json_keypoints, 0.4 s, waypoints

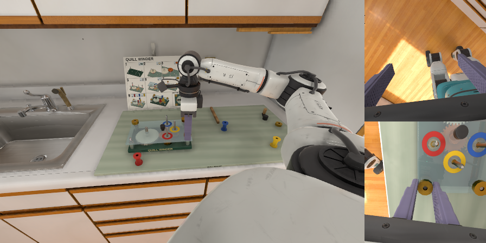R 384 -426 81, 0 0 -100, 60 -80 0, 28. L 319 192 244, 0 0 -100, 0 -100 0, 128. Base. Head -51 35. Camera 125 -69 448, 51 -64 -57, -78 -62 0
{"right": {"points": [383.8, -426.5, 201.5, 369.5, -406.9, 81.5, 398.2, -445.6, 81.4]}, "left": {"points": [319.2, 192.3, 364.4, 319.2, 118.0, 244.6, 319.2, 266.0, 244.3]}, "base": [0.0, 0.0, 0.000], "head": [-0.897, 0.610]}

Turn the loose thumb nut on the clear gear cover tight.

{"right": {"points": [384.4, -427.3, 200.4, 389.1, -408.3, 80.5, 379.8, -445.7, 80.4]}, "left": {"points": [319.2, 192.1, 363.8, 319.2, 118.0, 243.9, 319.1, 266.0, 243.7]}}
